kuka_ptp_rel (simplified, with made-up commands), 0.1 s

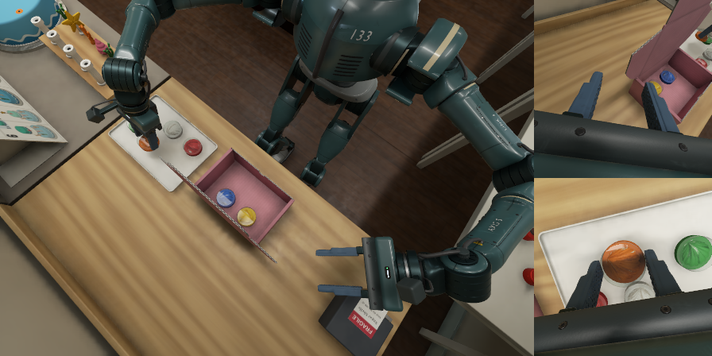R joints 83 50 -75 90 -105 89 -137, 560 -284 80, 26 -2 -96, -7 -100 0, 53. L joints 88 67 -74 89 -54 52 -42, 573 269 224, 52 -72 -47, -81 -59 -1, 50. Torso joints 335. Base. Camera 626 155 698, -27 -16 -95, -59 81 3

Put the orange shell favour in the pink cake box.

R: PTP_REL {A1 0.70, A2 -1.72, A3 0.14, A4 1.82, A5 0.16, A6 1.52, A7 3.33}
R: GRIP(46.7)
